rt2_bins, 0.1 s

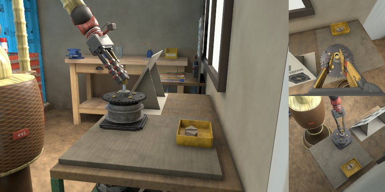R 470 260 202, 61 8 -79, 13 -99 1, 22. Base. Camera 1004 -463 353, -50 83 -25, 85 52 0

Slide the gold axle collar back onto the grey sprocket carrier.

0 128 128 127 128 128 128 237 128 128 128
